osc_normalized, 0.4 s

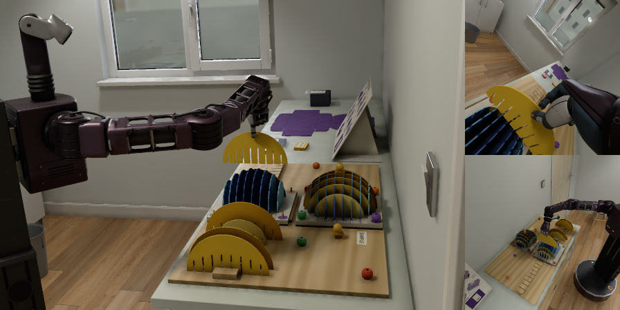R 640 -99 246, 9 10 -99, 55 82 13, 0, tips 19 32 104, 16 43 105, 5 33 54, -8 32 49, -18 32 46. Base. Camera -277 -1426 683, 51 81 -30, 84 -54 -6

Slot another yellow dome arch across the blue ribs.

[-0.003, 0.004, 0.001, 0.003, 0.002, 0.026, 1.00, 0.000, 0.000, 0.000, 0.000, 0.000, 0.000, 0.000, 0.000, 0.000, 0.000, 0.000, 0.000, 0.000, 0.000, 0.000, 0.000, 0.000, 0.000]
